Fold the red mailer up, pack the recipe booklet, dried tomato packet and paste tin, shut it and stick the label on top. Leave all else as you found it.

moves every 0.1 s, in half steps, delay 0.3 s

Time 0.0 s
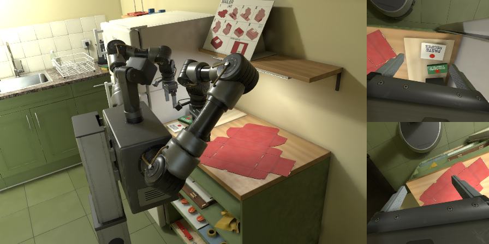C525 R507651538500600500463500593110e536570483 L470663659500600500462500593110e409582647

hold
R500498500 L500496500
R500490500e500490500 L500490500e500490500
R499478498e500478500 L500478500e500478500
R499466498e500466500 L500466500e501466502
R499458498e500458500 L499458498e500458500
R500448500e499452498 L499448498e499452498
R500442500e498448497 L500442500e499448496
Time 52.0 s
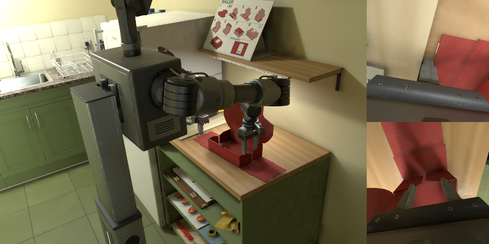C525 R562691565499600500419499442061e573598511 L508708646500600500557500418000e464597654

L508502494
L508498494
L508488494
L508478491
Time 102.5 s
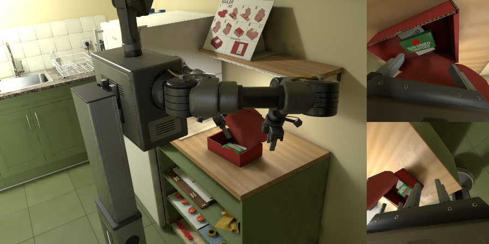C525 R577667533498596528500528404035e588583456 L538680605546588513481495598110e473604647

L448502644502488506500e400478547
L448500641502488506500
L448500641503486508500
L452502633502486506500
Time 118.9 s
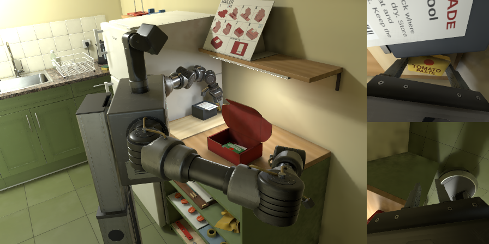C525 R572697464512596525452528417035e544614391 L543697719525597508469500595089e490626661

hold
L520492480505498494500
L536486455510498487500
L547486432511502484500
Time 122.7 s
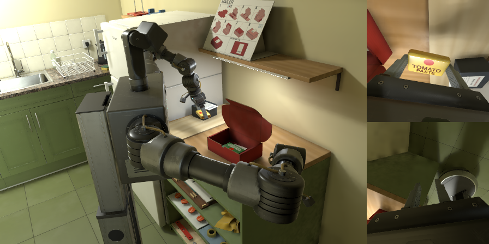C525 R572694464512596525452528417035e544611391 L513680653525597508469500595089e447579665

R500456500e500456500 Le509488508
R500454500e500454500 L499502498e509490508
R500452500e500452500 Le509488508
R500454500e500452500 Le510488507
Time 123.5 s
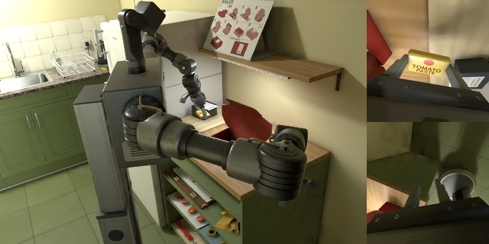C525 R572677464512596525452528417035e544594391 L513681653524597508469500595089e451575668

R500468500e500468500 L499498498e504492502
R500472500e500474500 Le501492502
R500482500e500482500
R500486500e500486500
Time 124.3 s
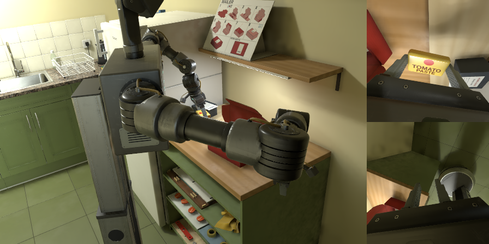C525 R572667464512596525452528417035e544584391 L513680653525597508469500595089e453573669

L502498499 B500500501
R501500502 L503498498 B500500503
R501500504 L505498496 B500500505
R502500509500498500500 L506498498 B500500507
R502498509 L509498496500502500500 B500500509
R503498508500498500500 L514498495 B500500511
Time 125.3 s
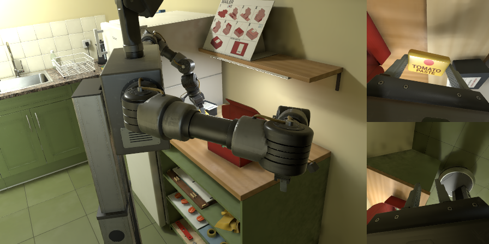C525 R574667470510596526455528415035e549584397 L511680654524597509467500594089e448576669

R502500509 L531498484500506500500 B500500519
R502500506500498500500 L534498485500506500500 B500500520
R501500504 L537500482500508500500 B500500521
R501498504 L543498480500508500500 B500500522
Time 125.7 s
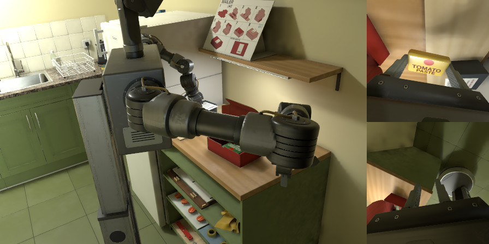C525 R576667477509596526461528412035e555584404 L509680655524597509467500594089e442582670

R501500504 L546498478502508499500 B500500522
R501500504 L549498478502508499500 B500500523
R501500504500498500500 L550500477500510500500 B500500524
R499498506 L550500477500510500500 B500500525
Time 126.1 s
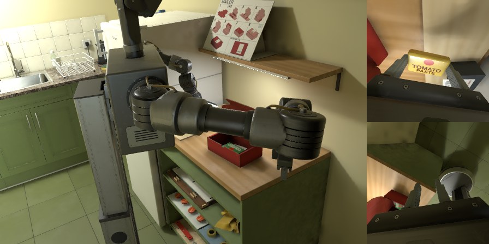C525 R578667487507596527467528410035e562584412 L508680656524597509466500594089e437592669

L552500476500510500500 B500500525
R500500503 L554498475500510500500 B500500526
R501500502 L555498474500512500500 B500500526
L555498474500512500500 B500500526
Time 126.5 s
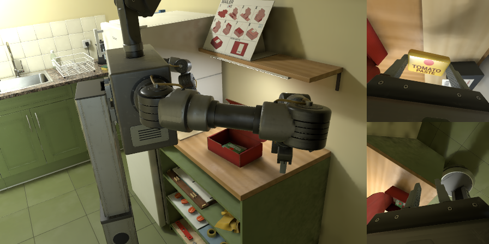C525 R579667498505596527475528407035e568584421 L507680656524597509465500594089e433601667

R500500500 L555500474500510500500 B500500525
L557498472500510500500 B500500525
R499500498 L557500472500512500500e558518494 B500500525
L555500474502512499500e555510496 B500500524
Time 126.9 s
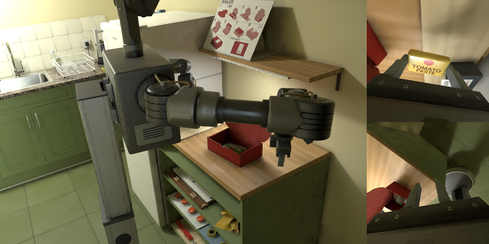C525 R579667507503596528481528406035e575584431 L507680656524597509465500594089e432609665

R500500497 L554498475502510499500e555506496 B500500523
R499500496 L554498475500510500500e555508496 B500500522
R501498494 L552498476500510500500e552506496 B500500522
R501500494 L549498478500510500500e549504496 B500500520
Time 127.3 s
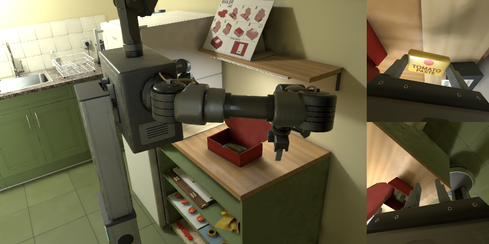C525 R579667518501596528488528405035e580584440 L507680656524597509465500594089e432612663

R501498494500502500500 L546498478500510500500e548504494 B500500519
R498500494 L546498478500508500500e546504495 B500500518
R500500493 L542498479500508500500e544504495 B500500517
R501500494 L538498481500508500500e539504496 B500500515
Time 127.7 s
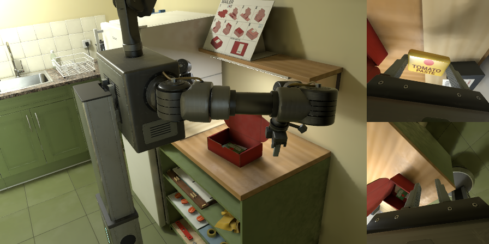C525 R579667524499596528493528404035e583584447 L508680656524597509466500594089e433613662

R501500492500502500500 L538498481500508500500e536504495 B500500513
R501500492 L535500484500506500500e534504495 B500500511
R502500489 L532498486500506500500 B500500509
R503500490500502500500 L525498486 B500500507
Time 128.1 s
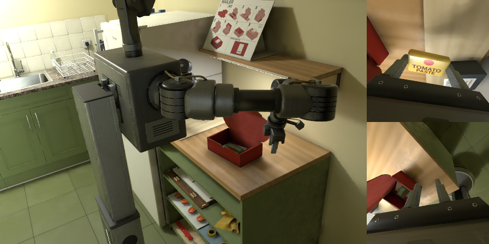C525 R578667530498596528497528404035e586584453 L509680655524597509467500594089e434614660

R500500490 L520498487500504500500 B500500506
R501498492500502500500 L517498490502504499500 B500500504
R501498492500502500500 L515500494
R501500492 L511500494500502500500
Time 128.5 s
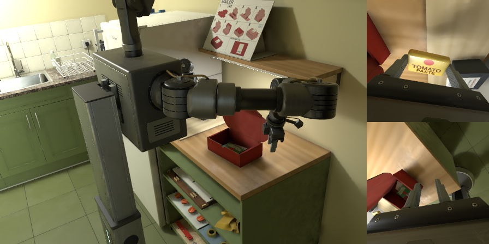C525 R578667531498596528498527404035e587584454 L511680654524597508468500595089e436615659

R501500492500502500500 L508498497
L505498496500502500500
R499500496 L505500496
hold
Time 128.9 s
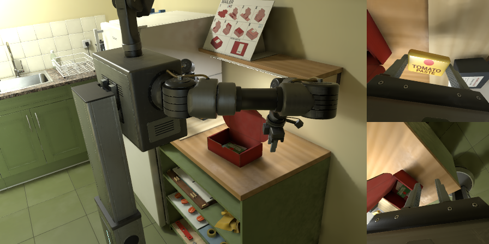C525 R578667530498596528497527404035e587584453 L513680653524597508469500595089e438615659

R499500498
hold
hold
L518506457500496500500e528494497
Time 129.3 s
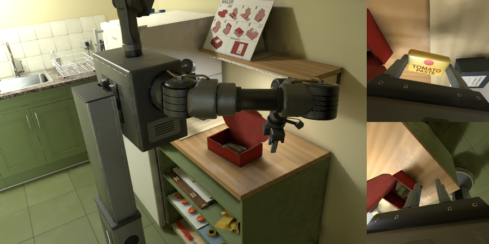C525 R578667530498596528497527404035e587584452 L514680653525597508470500595089e439615658

L538510414500494500500e561486492
L554506382500492500500e593470488
L560498377500492500500e610456483
L560494377500492500500e621444474
L558492381498492501500e627438462
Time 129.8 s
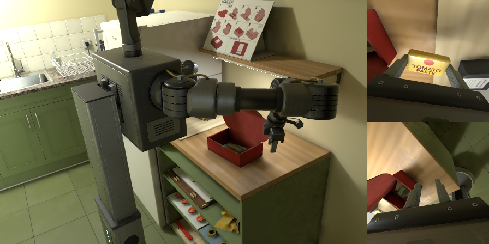C525 R577667530498596527497527404035e587584452 L518682643524597509467500594089e448613657

L555492384498492501500e627434450
L558492384500492500500e629430436
L562498386500492500500e617466420
L566506391500492500500e600500413
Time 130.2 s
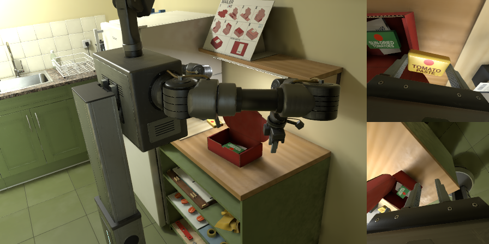C525 R578667530498596527497527404035e587584452 L530681620524597510462500592089e472602650

L559532408e572532419
L551554432e550542430
L530574463e522550453
L512576486499498498500e502548476
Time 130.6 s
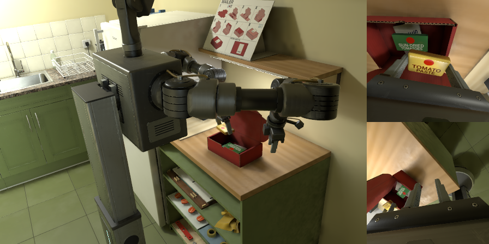C525 R578667529498596528497527404035e587584452 L542682599523597511457500590089e492599635

L500562500
L497540502
L498522501
L498512501
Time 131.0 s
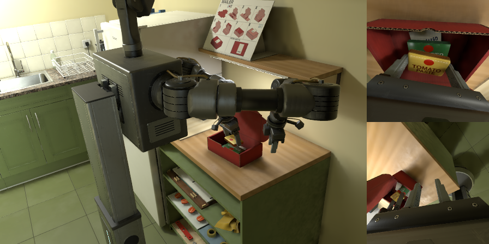C525 R578667530498596528497527404035e587584452 L547695592523597511456500590089e495608627

hold
hold
hold
hold
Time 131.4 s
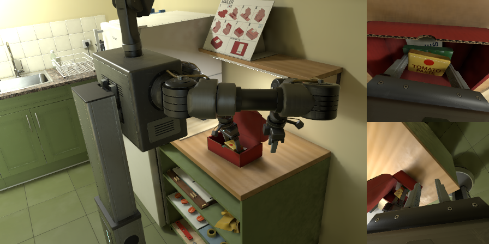C525 R578667530498596528497527404035e587584452 L547699592523597511456500590089e494610627

hold
L498500501
hold
hold
L498502501500500500515
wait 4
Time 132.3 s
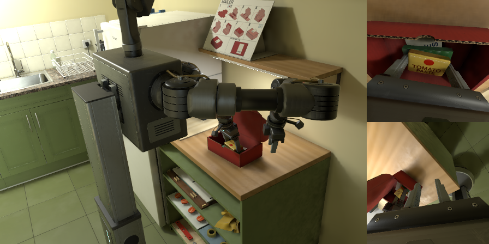C525 R578667530498596528497527404035e587584452 L547700592523597511456500590089e494610627

hold
L499464498
L499434498501506502479
L495426504507538502500
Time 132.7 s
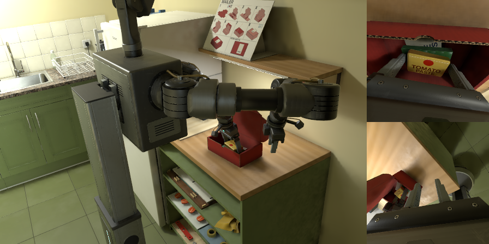C525 R578667530498596528497527404035e587584452 L547700592523597511456500590104e494610627

L488448507513570508460e499446526
L483458510517592510460e496446525
L483460510517598510460e494448525
L483462510517598510467e491452524
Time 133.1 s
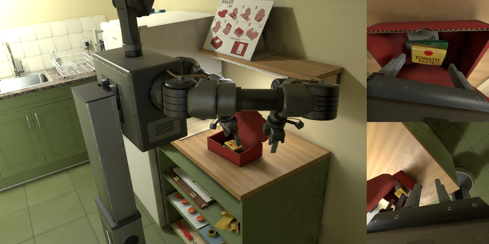C525 R578667529498596528497528404035e587584452 L546689593524597510476496597089e494602631

L483464510517598510480e493450520
L480470517519598508500
L475478524519598506500
L472486529521598504500
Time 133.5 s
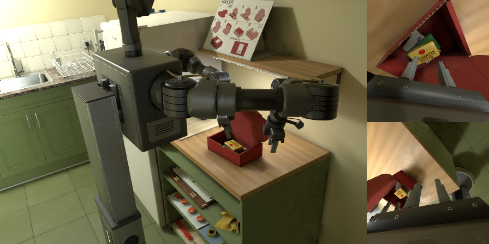C525 R578667530498596528497527404035e587584452 L542681595523597506540485590040e493592636

L470488533520598503500
L470488533521598502500e470466530
R500498503502494499500 L470488530521598502500
R504494519502468493500 L472488529522598503500
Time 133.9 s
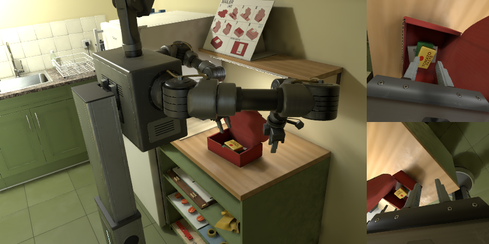C525 R578667530498596528497527404035e587584452 L538678600523597504586477545040e488586641

R510488537505440486500 L470488530521598504500
R514484552507422482500 L471488532521598504500
R515484556508416481503 L470488533520598503500
R515484556507414480500 L469488536521598502500e462468526
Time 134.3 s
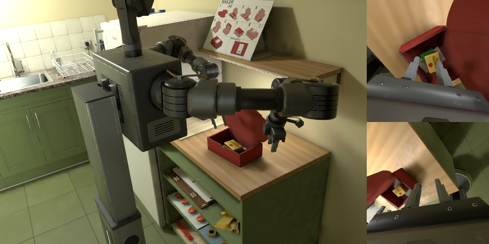C525 R579666533497596529516529406035e587583455 L532675605524597503595477480040e482580647

R512482553507414480500e501476552 L472484536520596500500
R512482553508414481500e501470554 L470482540520598500500
R515482554508414481500 L469480546519600498500
R514484555508416481500 L468482551519600498500
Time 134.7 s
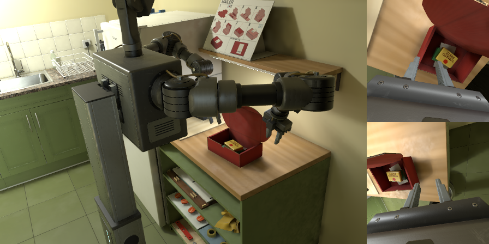C525 R581663543492595530567527431038e587581464 L526673612524597501564485424040e475575652

R514484555507416480500 L475480554518598497500
R514482555510416480500 L499470556512598496500
R514482555510414480503 L530460557506600495500
R514484552508414481500 L563450560501602494500e499464496
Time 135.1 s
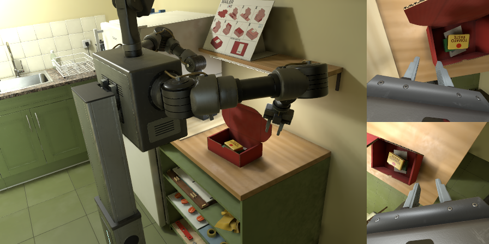C525 R584660554487595529596519479038e587575475 L521669621524597497503496400040e464570658

R516486551507418480500 L577448560498598494500e528460481
R514488545507428482500 L575452554498586494500
R510488537505442486500 L558460541496568495500
R506492521504466492500 L534476522498542497500
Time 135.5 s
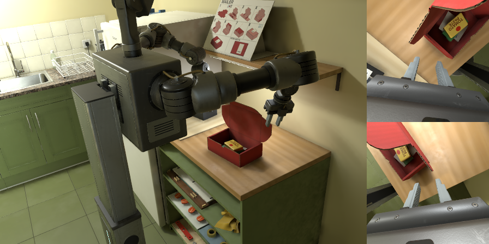C525 R586657564483595526593507535041e583570489 L530661633522596484442499419040e462564658

R502494509502486496500 L513488508
L500498500
R499500498500500500500
hold
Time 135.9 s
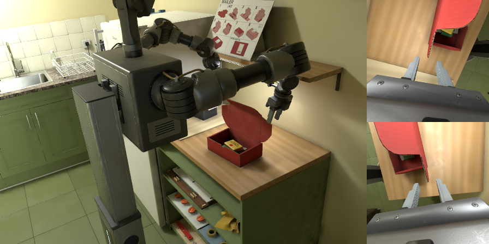C525 R588655569483596524581500559041e581567496 L538656638517595476419499442040e469561654

hold
hold
hold
L499502498
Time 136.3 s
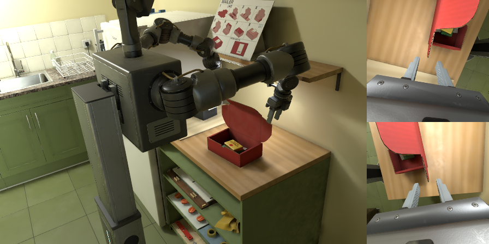C525 R588655569483596524581500559041e581567496 L538655638517596476419500441040e468561654

hold
L500502500
hold
hold
hold
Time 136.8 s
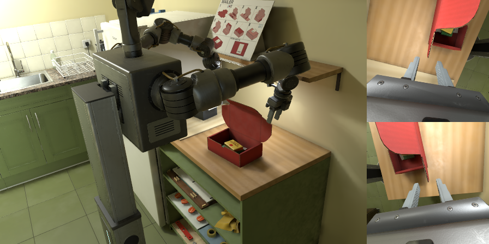C525 R588655569483596524581500559041e581567496 L538656638517596476419500441040e468561654

R493532508 L506530491
R488562514500500500489 L511560482500500500490
R486574518 L513572480
R492556516500500500460 L512556486500500500462
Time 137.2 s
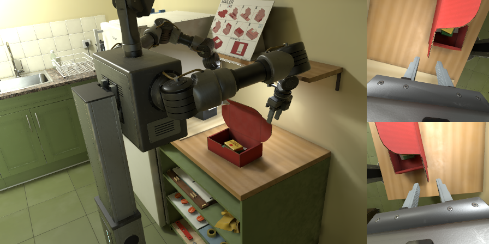C525 R588657569483596524581500559041e580568497 L538657638517596476419500441040e469562654

R494534509 L507532492
L501514494
hold
hold
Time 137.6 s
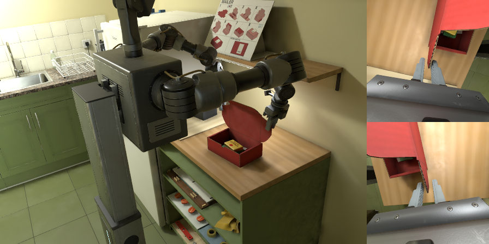C525 R586669573482596524581500559008e579576501 L540669635517596476419499441004e473570653

hold
hold
hold
R499498498500506500500 L499500498500494500500
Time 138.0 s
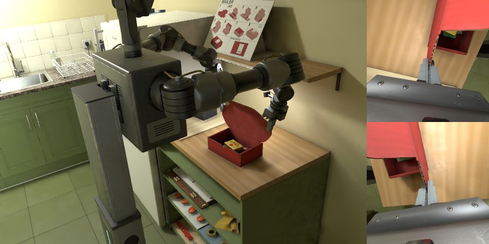C525 R585669572483596524581500559002e579576501 L540669635517596476419500441002e473570653

R488498494500530500500 L491500492501470502500
R479498488500556500500 L481500482501444502500
R468498487500574500500 L478500474500426500500
R466498491500578500500 L480500470500420500500
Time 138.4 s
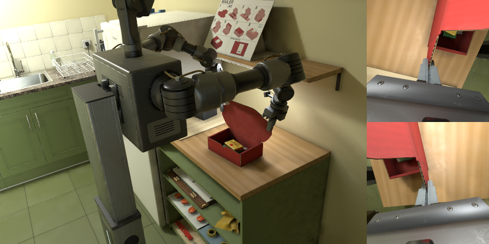C525 R585669572484596524584500554002e580577500 L540669634519596477423500436002e472570653

R464500495500580500500e508510487 L483500468500418500500e495506504
R464500502501580502500 L488500467500420500500
R465500506500580500500 L495500466500422500500
R464500509500578500500 L499500466498422501500
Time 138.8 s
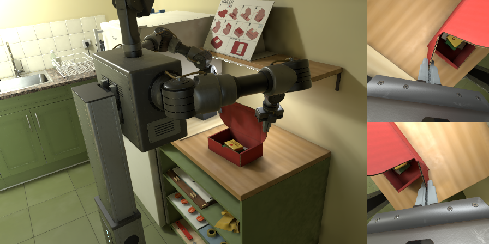C525 R578669570501596529600500499002e583579493 L535669628528596492471500404002e466572657

R467500512500578500500 L504500465498422501500
R468500517501578502500 L506500465501422502500
R471500522501580502500e465502574 L512500466501420502500e574498449
R474500522500574500500e459484578 L514500469500424500500e572498446
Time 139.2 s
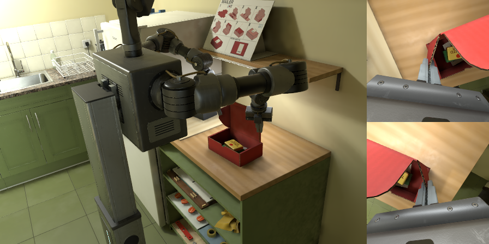C525 R573669571514596526589500455002e580581498 L535669623529596504516500401002e472573653

R482500516503548498500e472480553 L509502478502452496500
R488504504505518494500 L499504488505482494500
R487510492511502484500 L487510492512500486500
R482514486515498476500 L482516489518502477500
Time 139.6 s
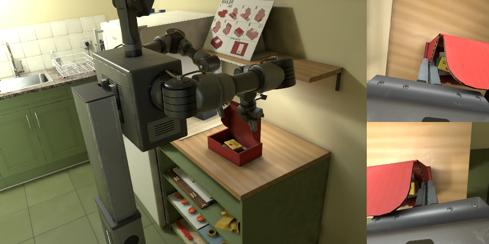C525 R568669575524595518559500419002e574580511 L537669617525595517559500419002e484573645

R480518483520498470500 L479520486521500472500
R481520484521500472500 L479520486521500472500
R483522488520500473500e483518528 L483522488521500474500
R484522489518500474500e472508543 L484522489519500476500
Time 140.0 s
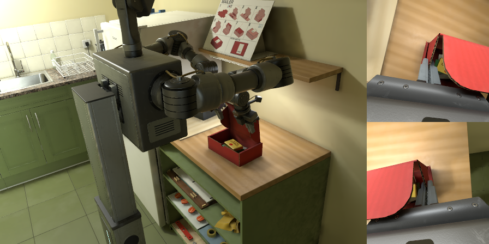C525 R565671573537589527559500419002e574582512 L534671615537589527559500419002e486577644

R487522490518500477500e466512545 L487520490518498477500e556526438
R488520491514500479500e466516545 L488518491516500481500e564514425
R492514493509500488500e476512528 L495510494512500489500
R496506495504500495500
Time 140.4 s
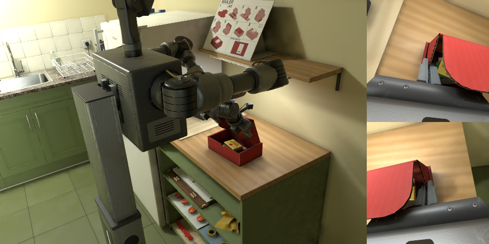C525 R562675571552576538559500419002e569585518 L531675613552577537559499419002e493584636

hold
hold
R498502501
R498502501500500500514
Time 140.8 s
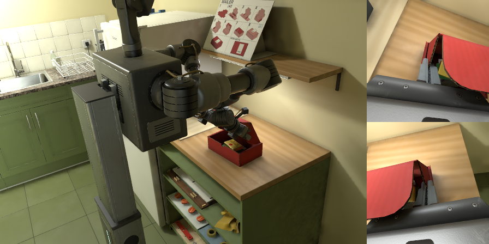C525 R562676570556572541559500419002e566587522 L531677612556572541559500419002e500585629

hold
hold
hold
R495490494498496501509e500478503
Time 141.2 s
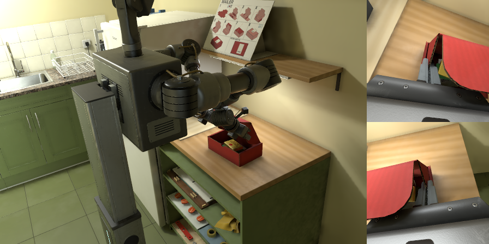C525 R561676570556572541559500419011e566587522 L531677612556572541559500419002e499585629

R486472481494490499500e494450515
R479458466499492508500e510440493
R478460454510502527500e548454441
R482466446522514543504e577474390
